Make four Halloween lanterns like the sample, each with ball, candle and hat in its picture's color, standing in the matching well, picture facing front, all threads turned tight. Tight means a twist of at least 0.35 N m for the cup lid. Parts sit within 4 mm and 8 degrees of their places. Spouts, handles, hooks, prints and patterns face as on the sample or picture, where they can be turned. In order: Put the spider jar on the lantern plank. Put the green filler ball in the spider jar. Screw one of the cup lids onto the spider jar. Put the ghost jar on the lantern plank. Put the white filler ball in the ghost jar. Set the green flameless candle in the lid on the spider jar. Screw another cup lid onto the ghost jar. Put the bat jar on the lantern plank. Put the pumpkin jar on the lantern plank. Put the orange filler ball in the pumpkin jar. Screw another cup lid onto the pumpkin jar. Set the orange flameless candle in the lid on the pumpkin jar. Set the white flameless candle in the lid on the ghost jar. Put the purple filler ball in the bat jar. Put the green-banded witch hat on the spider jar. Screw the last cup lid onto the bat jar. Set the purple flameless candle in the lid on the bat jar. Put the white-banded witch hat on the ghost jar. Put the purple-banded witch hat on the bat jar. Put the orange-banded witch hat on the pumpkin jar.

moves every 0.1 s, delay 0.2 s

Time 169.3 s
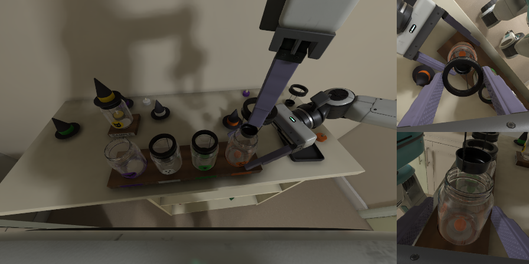C552 R527586300415545474471500596080e630534261 L530547301500600500455500411065e456488286 E500552

R500500500500500500490
R500500500500500500490
R500500500500500500490
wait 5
L501508500500500500506
L502519501
L501532501e498509507
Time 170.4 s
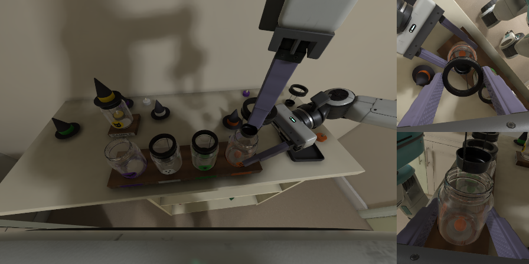C552 R527586300414545474471500596075e630534261 L530547301500600500455500411065e456488287 E500552

L500540500e497510508
L500537500
L500529500
L500520500
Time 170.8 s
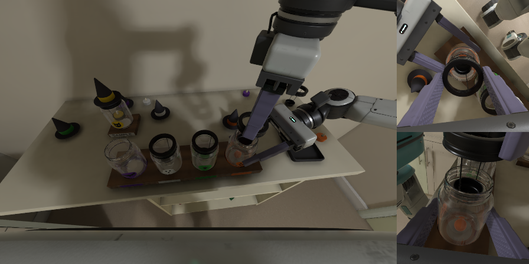C552 R527586300415545474471500596075e630534261 L530562301500600500455500411065e456493290 E500552

L500513500500502500500
L500507500500513500500
L500502500500526500500
L500501500500539500500e499509505
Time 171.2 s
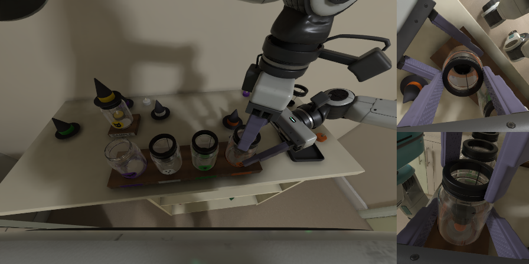C552 R527586300414545474471500596075e630534261 L530570301500600500451500413065e455496292 E500552

L500502500500549500500
L500502500500554500500
L500502500500555500500e498512506
L500502500500554500500
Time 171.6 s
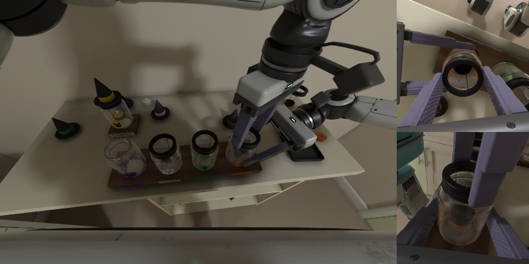C552 R527586300414545475472500596075e630534261 L530570301500600500409500458065e455501295 E500552

L500502500500554500500
L500502500500555500500e500511505
L500501500500555500500
L500501500499555500500
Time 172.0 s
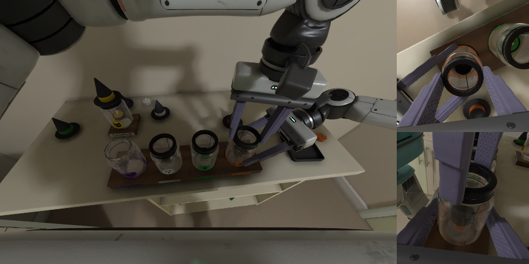C552 R527586300414545475472500596075e630534261 L530570301500600500404500528065e455505297 E500552

L500501500499555500500e501510503
L500501500500554500500
L500501500500554500500
L500501500500554500500
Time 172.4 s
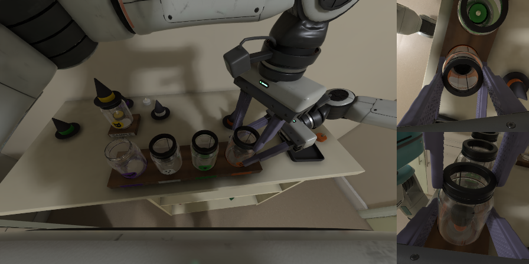C552 R527585300414545475472500596075e630534261 L530570301500600500466500594065e455510299 E500552

L500501500500554500500e502507502
L500501500500554501500
L500501500500554501500
L500501500500554500500e502508502
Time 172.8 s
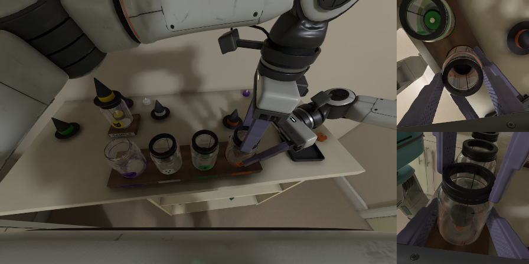C552 R527585300414545475472500596075e630534261 L530570301500600500536500593065e455513299 E500552

L500501500500554500500
L500501500500554501500e502503500
L500501500500554501500e500493498
L500501500500554500500
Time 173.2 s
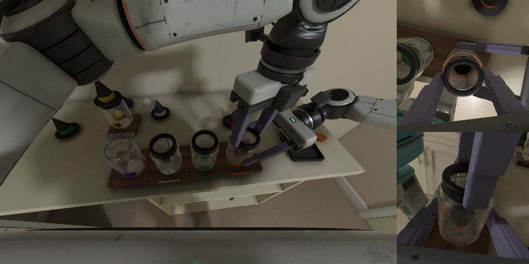C552 R527586300414545475472500596075e630534261 L530570301500600500596500527065e456517300 E500552

L500501500500552500500e500503501
L500501500500543501500
L500501499500531501500
L500501499500518500506
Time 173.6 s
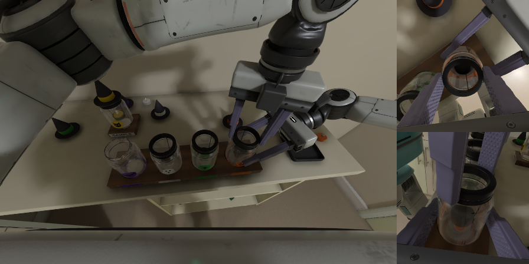C552 R527586300414545476473500596075e631534260 L530570301500600500588500452065e456517300 E500552

hold
hold
hold
hold
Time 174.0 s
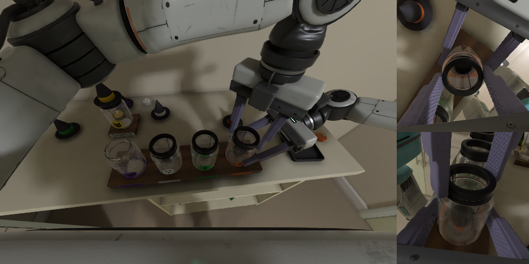C552 R527586300414545476473500596075e630534261 L530571301500600500576500435066e456518300 E500552

R501500500500498499518 L501501500500501500510
L501501500500501500509
R500500500 L500500501500501500500
R500500500500500500500
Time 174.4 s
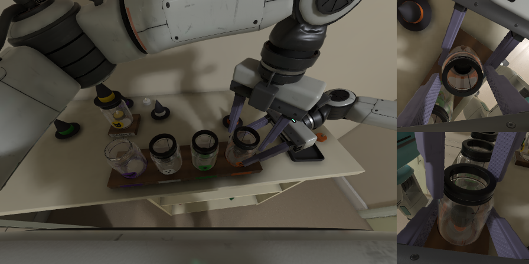C552 R527586300415545475472500596075e630534261 L530571301500600500576500435076e456518300 E500552

hold
hold
R505497501
R514493504
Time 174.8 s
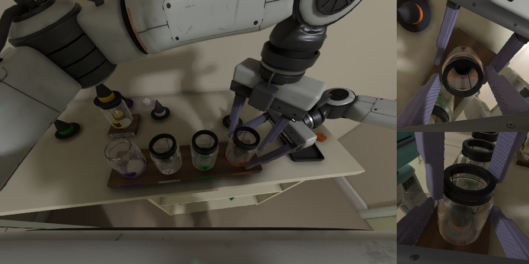C552 R527586300415545474472500596093e630534261 L530571301500600500575500434075e456518300 E500552

R524484507
R531473509
R529463508
R519454504501499499500
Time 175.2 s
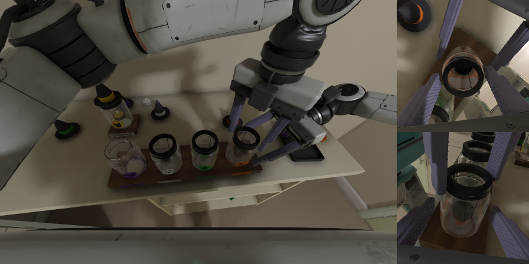C552 R535580302415545475472500596093e632533257 L530571301500600500575500434075e456518300 E500552

R521461504503495493460 L500496500
R537481506505489484460e494482513 L500488499e499488497
R550501509508484479460e491481518 L500480500500495500500e498477494
R556514510510482477460e491485517 L500474500500486500500e499474492
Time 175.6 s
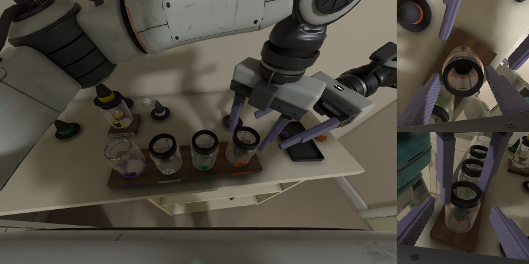C552 R546564305420553472467499594093e632527257 L530569301500600500575500434075e456516300 E500552

R558520511512482476460e492489513 L500479500500476500500e500481493
R559521512514482476468e495491507 L500491500500467500500e500489496
R559521514516482477500e499494501 L500501500500462500500e499494498
R559520516517482479500e502496494 L500504500500461500500
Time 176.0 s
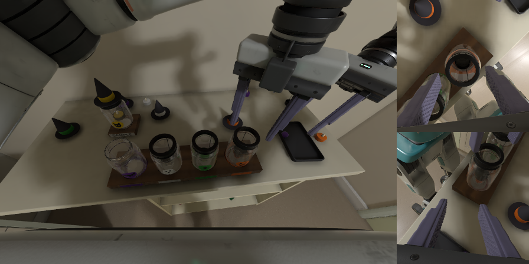C552 R571569310451581467444500583036e629522262 L530560301500600500591500457075e456507297 E500552

R559519516518482480500 L500505500500462500500
R558518516519483481500 L500505500500464500500
R549516515518485484500 L500504500500469500500e498495498
R536511512514488489500 L500503500500477500500
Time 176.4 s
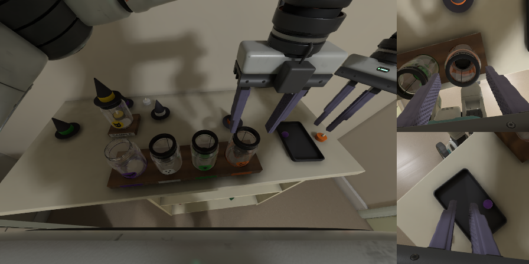C552 R597577317485597483424500565021e631522257 L530562301500600500599500515075e456506297 E500552

R522506507509492493500 L500501500500487500500
R509503503 L500500500500495500500
hold
hold
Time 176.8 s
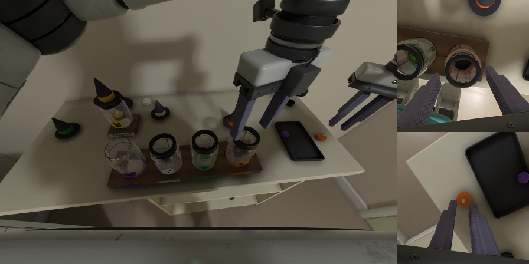C552 R610581321501600500415501553021e634525251 L530563301500600500590500543075e455504296 E500552

R498508501
R496516502500500501500
R497522502 L500501500
R499524500
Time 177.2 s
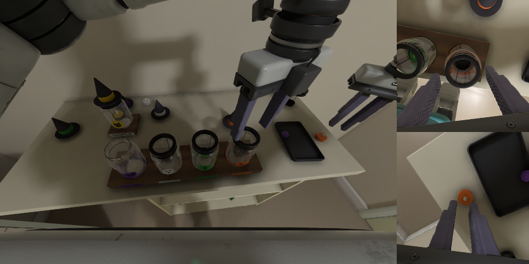C552 R610583322501600500415501553021e634526251 L530563301500600500590500544075e456504296 E500552

R500520500
R500513500500500500479
R500506500
hold
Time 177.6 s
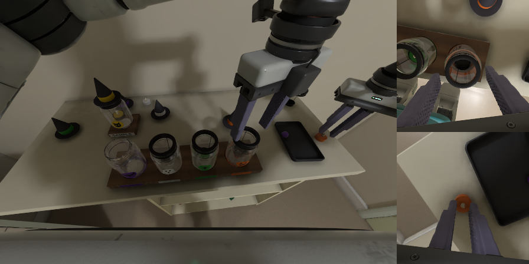C552 R609592322500600500415500553021e634527251 L530563301500600500590500543075e455504296 E500552

hold
hold
hold
R500498500 L499500501500499500460
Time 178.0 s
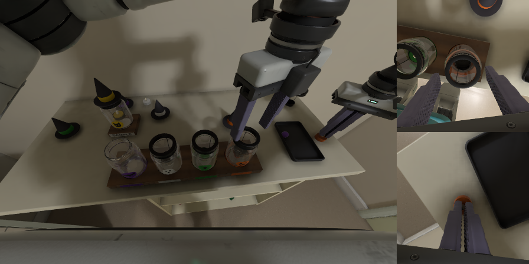C552 R609593322500600500415500553004e634528251 L530563301500600500590500543075e455504296 E500552

R500490500 L492499506500493500460
R499481500 L483499513500485500460
R493469499e498490503 L472499522500476500460
R485462497e497487505 L464499529500469500470
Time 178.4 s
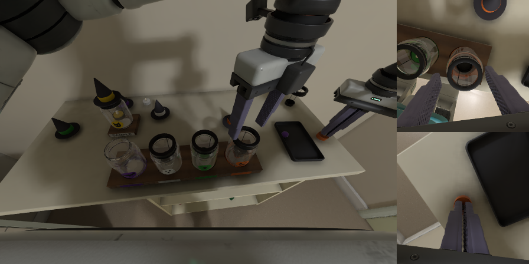C552 R609590322500600500415500553004e634527251 L527563303500600500586500550062e454504296 E500552

R472467493e496488507 L459499532500465500500
R461476490e495489509 L458500533500463500500
R455481489e494489512 L459502533500463500500e468498498
R454484488e493488514 L459504533500464500500e471498497
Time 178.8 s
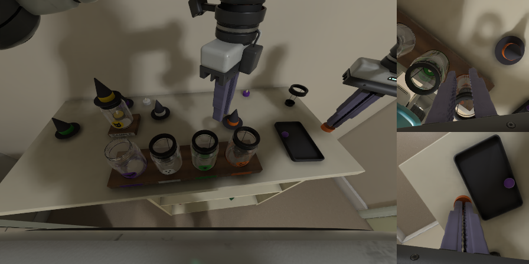C552 R600576320501600500415501553004e633523253 L511562315500600500553500585022e440503298 E500552

R454485488e491486515 L459507532500464501500
R453484489 L459509532500464501500
R453484489 L459509533500464500500
R453484489 L459509533501464500500
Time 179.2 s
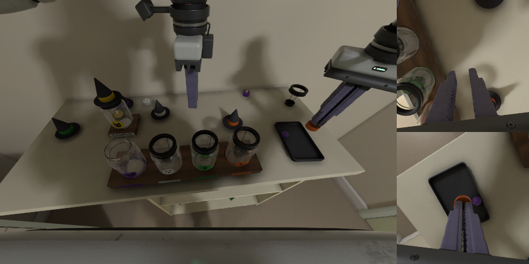C552 R580569314501600500415501553004e629517259 L493565330500600500499500600022e427503297 E500552

R454485488 L459510533501464501500e484504497
R454485488e479478519 L459509532500464500500e487503498
R454486489e476477519 L460509532500464500500e490505499
R453488489 L459510532501465500500
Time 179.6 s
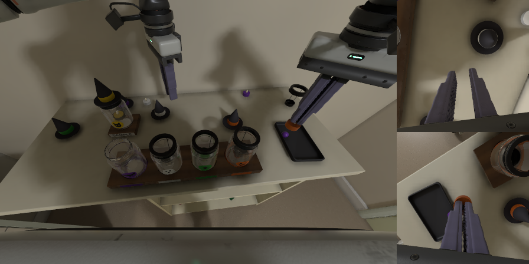C552 R557561308501600500415501553004e619507270 L472570346500600500440501580022e416507295 E500552

R454493488 L459510533501465501500
R456497489 L460511533500465501500
R465500492 L463515531500466500500
R476502495 L465518528501469500500
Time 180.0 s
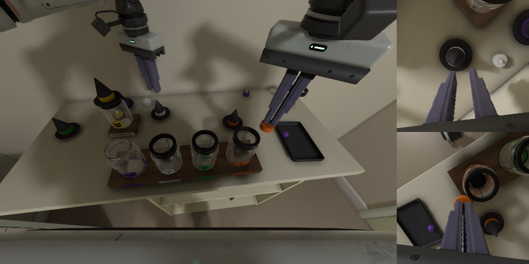C552 R539557303501600500415501553004e610500277 L456574359500600500410500543022e414510296 E500552

R488502497 L472516522501476501500e507509505
L482511515501484501500
L492505507501492501500
L497502502
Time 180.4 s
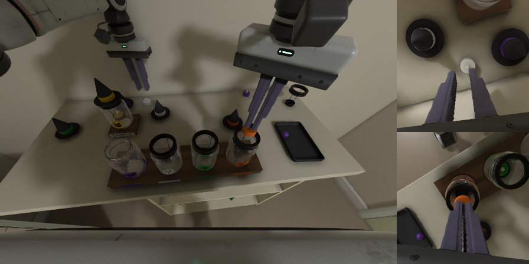C552 R530558301501600500415501553004e602497282 L442581369500600500400500501022e417515298 E500552

L500500501500500500500
hold
hold
hold
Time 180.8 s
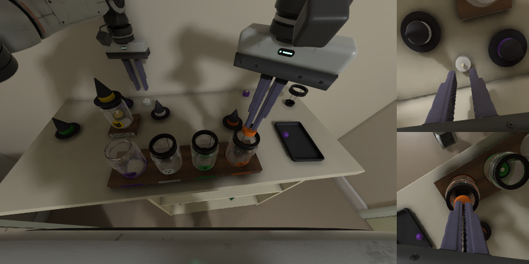C552 R530558301500600500415500553004e602497282 L440581371500600500400500497022e418516299 E500552

hold
R500508499 L499505498
R500518499e503503500 L499510497
R501529499 L499516498
R501535500 L499519498
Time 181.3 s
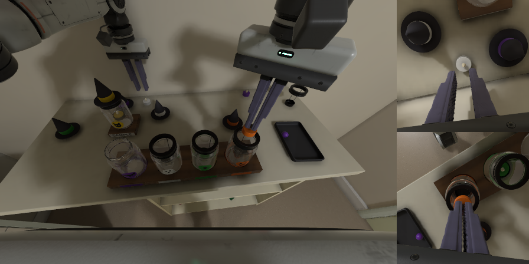C552 R530561301500600500415500553004e602498282 L440583370500600500400500497022e417517299 E500552

R500532500 L500518499
R499523500 L500514500
R500516500 L500511499
R500512500500500501510 L500508500501500500478
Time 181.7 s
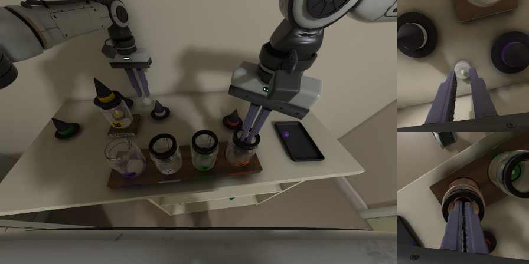C552 R530574301500600500415501553004e603503285 L440590369500600500400500497022e415520299 E500552

R500506500500500501506 L500504500
L500501500
hold
R500500500
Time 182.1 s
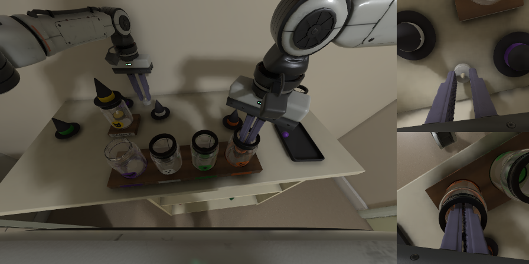C552 R530578301500600500415500553004e603505285 L440593369500600501400500497006e414521299 E500552

hold
R500499500 L500499500
R500494500 L500491500
R500486500 L501480499
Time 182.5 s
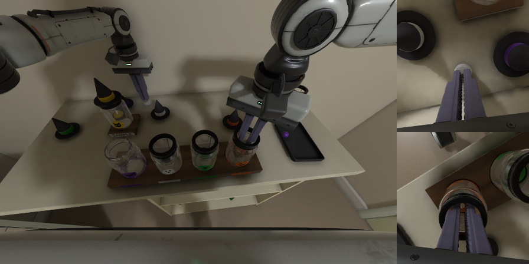C552 R530578301500600500415500553010e603505285 L440593369500600501400500497005e414521299 E500552

R500477500 L503468493e499481496
R502470501500501500500 L507462485e494476493
R513468505500506500500 L512466473e484476487
R525472511500513500527 L517476463
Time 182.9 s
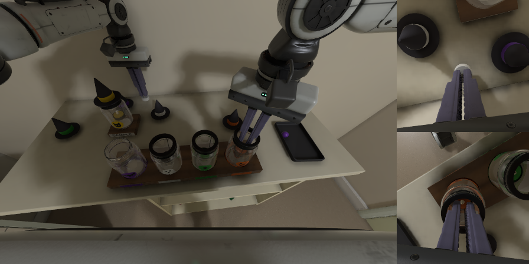C552 R530572301500600500415500553010e603503284 L441585368500600501400500497005e414517297 E500552

R537490516500518500500 L520482457
R544509519500521499500e525511481 L521484456
R545521519500522499500 L521484456
R544524519500521499500 L521484455e491484487
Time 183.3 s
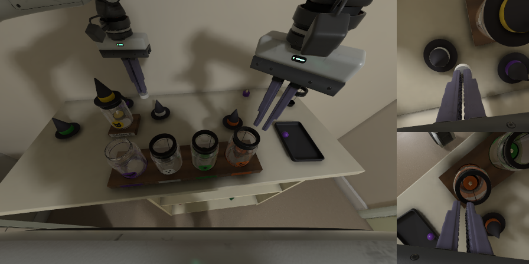C552 R540562306499600500425499567020e610502277 L448573354500600502400500497005e405508291 E500552

R543525519500521499500 L521485455e493484488
R543526519501521500500 L521485456e496486489
R542526519501520500500 L521485456e498487490
R540524518500519499500 L522484455e500487491
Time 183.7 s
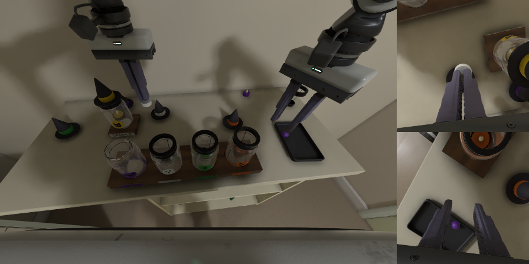C552 R560572314500600499452500587037e620509270 L457566334500600502400500497005e400501284 E500552

R531518514500515499500 L522485455e502486492
R521513509501510499500 L522488456e504486493
R511506505501505499500 L522493456e506487495
L520497458e507489496
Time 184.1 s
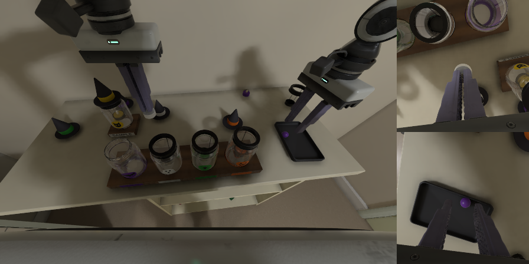C552 R578583322500600500479500598037e626516265 L468559312499600501400499497005e400493279 E500552

R500500500500500500500 L516501467e507492497
L511502477e506495499
L506501488e503498500
Le501499500
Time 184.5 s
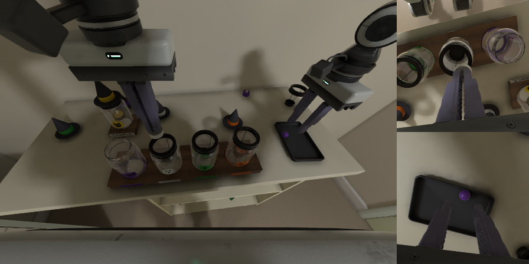C552 R579584323500600500482500598037e626517264 L476557296499600501400499497005e403489278 E500552

hold
hold
hold
hold
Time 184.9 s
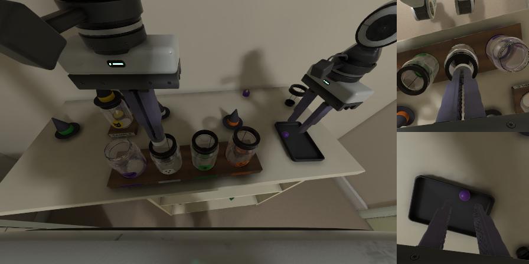C552 R579584323500600500482500598037e626517264 L477558294500600500400500497005e403488277 E500552

R498505501500502500500 L502509501
R497510501500503500500 L503518501499500500500
R498516501500503500500 L502529501
R498519501500503500500 L501536500
R499518500500502500500 L500532500
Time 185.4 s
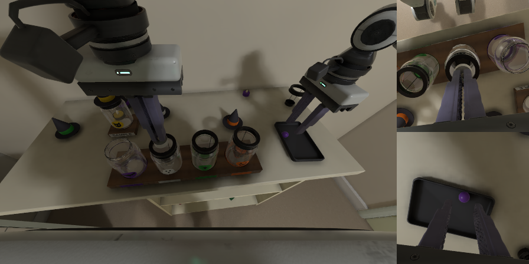C552 R579587323500600500485500599037e626518265 L477563294500600500400500497005e404491280 E500552

R500515500 L500523500e501505505
R500511500 L500516500
R500508500 L500512500
hold
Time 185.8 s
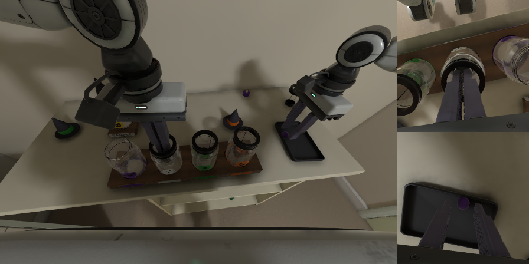C552 R578594323500600500488500599037e626520266 L478575294500600499400500497005e405494283 E500552

R500501500
L500500499
R500500500500500500483 L500500500500500500510
L500500500500500500505
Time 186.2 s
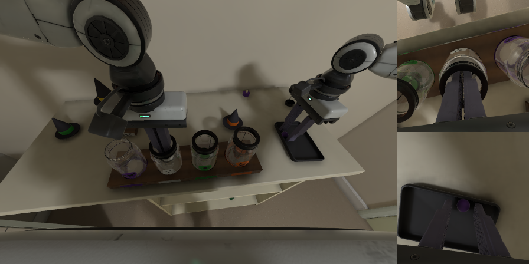C552 R578596323500600500488500599037e626520266 L478578294500600500400500497005e405495284 E500552

L500500500
hold
hold
hold
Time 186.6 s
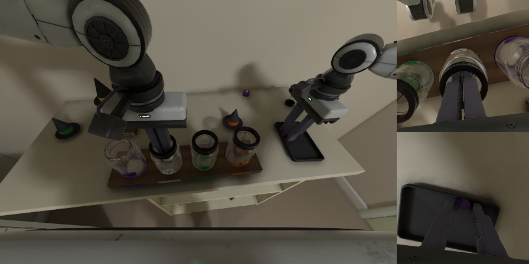C552 R578596323500600500488500599021e626520266 L478579294500600500400500497009e405495284 E500552

R500494500 L500496500
R500484500 L500490500
R496472499500499500500 L500481500
R488462498500497500500e495484502 L500470500
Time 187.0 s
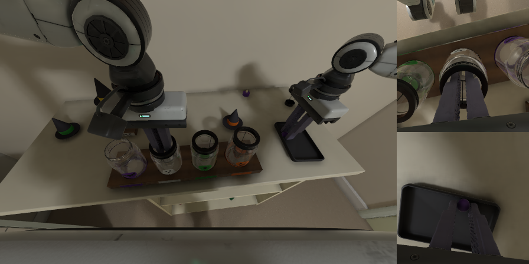C552 R578594323500600500487500599021e626520266 L478577294500600499400500497009e405495283 E500552

R476461495500494500500e490480507 L493463505
R463467492500491500500 L484459512
R455474491500489500500 L473464520500500500540
R452477491499489500500 L464475528500500500540e478504486
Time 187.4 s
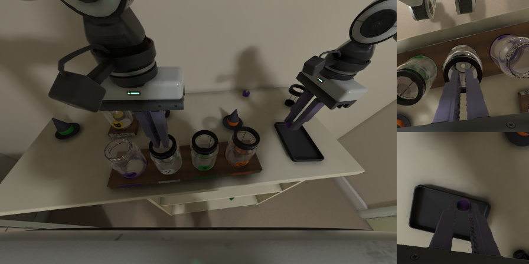C552 R572580322500600500483500598021e624514267 L476566295500600500400500497009e403492280 E500552

R452478491499488500500 L459483532500500500540
R452478491500488500500 L457485533500500501540
R452479491500488500500e470479518 L457486533500500501537
R451482490500488501500e467480517 L457486533
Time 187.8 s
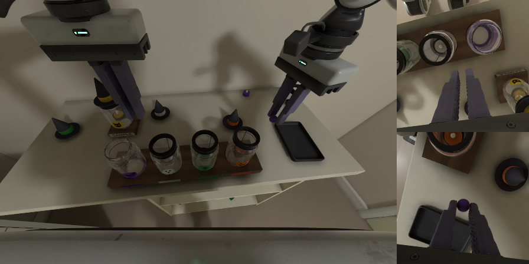C552 R549568317501600500463500593021e611504278 L459552308501600499400501497033e392495273 E500552

R449487490500488501500e465485518 L456486533
R448492490500488501500e462488518 L457487533
R448496490499487501500 L457490534
R448497490500487501500 L456495534
